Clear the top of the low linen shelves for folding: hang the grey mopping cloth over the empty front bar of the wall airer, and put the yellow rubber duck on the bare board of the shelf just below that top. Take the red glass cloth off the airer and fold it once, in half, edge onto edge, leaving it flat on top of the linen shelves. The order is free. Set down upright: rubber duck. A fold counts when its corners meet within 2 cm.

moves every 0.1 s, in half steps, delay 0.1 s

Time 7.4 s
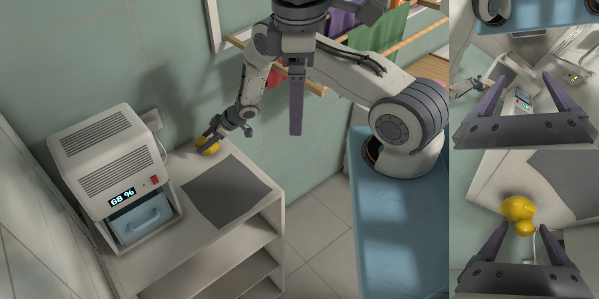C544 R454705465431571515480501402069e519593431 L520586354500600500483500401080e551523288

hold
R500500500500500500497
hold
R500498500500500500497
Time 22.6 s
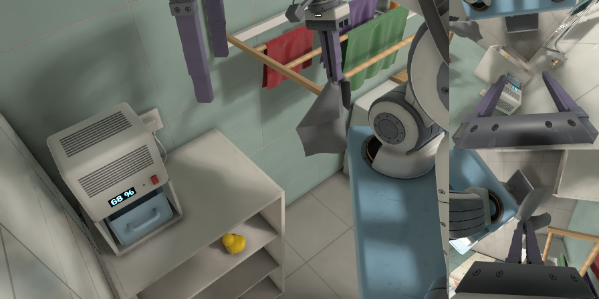C544 R549606405516596476445529578006e576522362 L493553335500600500483500401080e540525292

R618484580507500513500
R617494587511500514500
R615498591513502515500
R611502595514502517500
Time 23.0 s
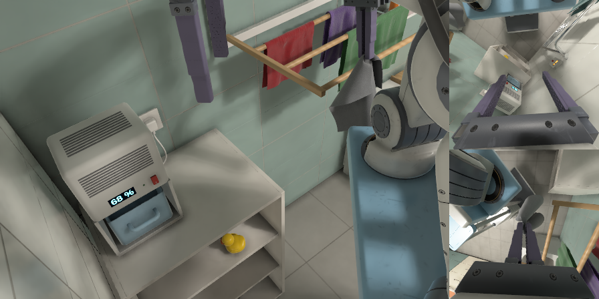C544 R567603417508597478444522579006e573522360 L493553335500600500483500401080e540525292

R601504600516502515500
R573506608517500511500
R539508611517500508500
R502510609517500503500
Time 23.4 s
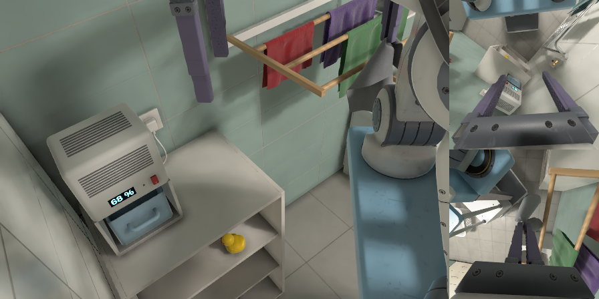C544 R582603433499599486443511581006e572522369 L493553335500600500483500401080e540525292

R475510599517500500500
R458512588516500498500
R453518580514498497500
R455532568511498497500
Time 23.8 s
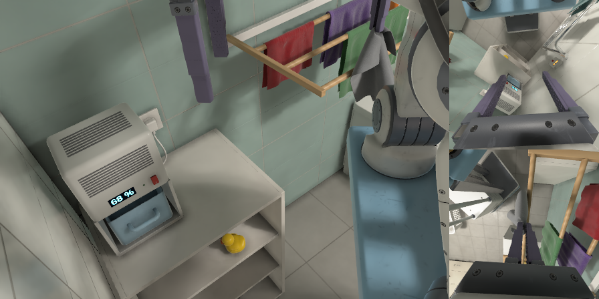C544 R578605448499600494443504582006e573523380 L493553335500600500483500401080e540525292

R461548557510500499500
R472564540
R482574524
R489580514
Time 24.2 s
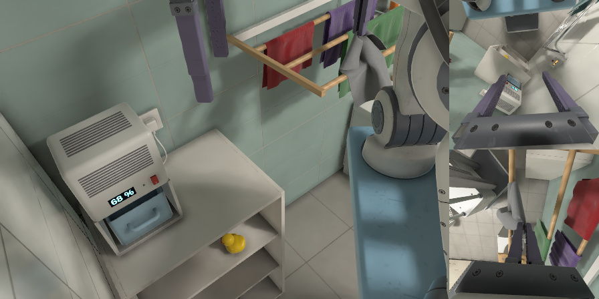C544 R573612457500600499443501582006e572524387 L493553335500600500483500401080e540525292

R494582509
R494584506
R496584504
R496584504
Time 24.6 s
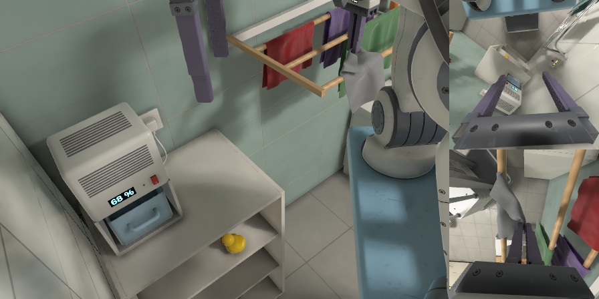C544 R571626459500600500443500582006e572526394 L493553335500600500483500401080e540525292

R497582506
R497576506
R497568503
R499546501
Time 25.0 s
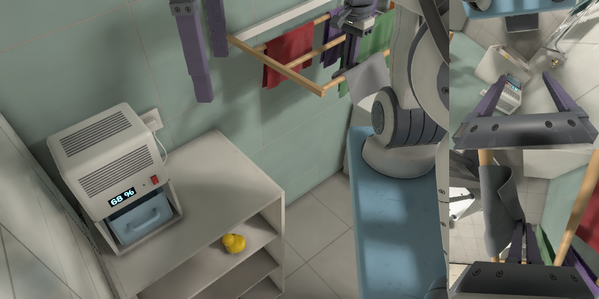C544 R571639460500600500443500582006e571529402 L493553335500600500483500401080e540525292

hold
R499508501
hold
hold
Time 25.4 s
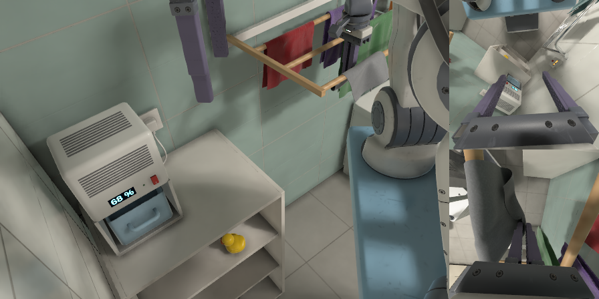C544 R571643460500600500443500582006e571530405 L493553335500600500483500401080e540525292

hold
hold
hold
hold
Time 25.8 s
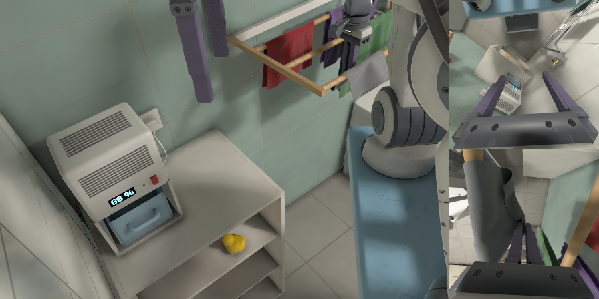C544 R570643460500600500443500582006e571530405 L493553335500600500483500401080e540525292

hold
hold
hold
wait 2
R500500500500500500520
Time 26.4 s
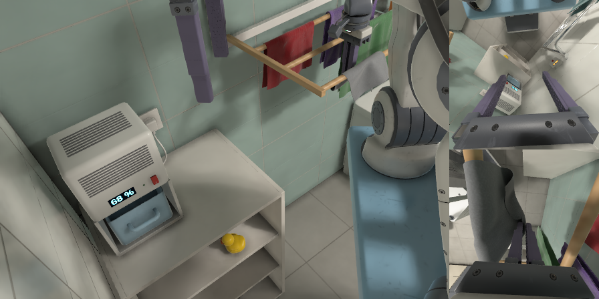C544 R570643460500600500443500582006e571530405 L493553335500600500483500401080e540525292

hold
hold
hold
R500488500
